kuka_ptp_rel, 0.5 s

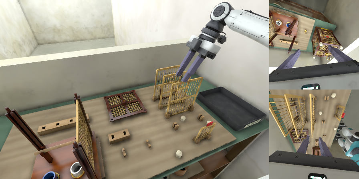R joints 109 66 -98 66 116 -96 -74, 504 -437 293, 8 38 -92, -98 21 1, 42. L joints 142 82 -90 129 101 -114 65, 341 383 430, 47 18 -87, -35 94 0, 128. Torso joints 405. Base. Head -25 37. Camera 149 -37 588, 72 -34 -60, -42 -91 0

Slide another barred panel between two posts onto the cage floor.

R: PTP_REL {A1 -2.46, A2 -5.68, A3 -0.55, A4 -18.46, A5 -0.39, A6 -5.79, A7 -19.34}
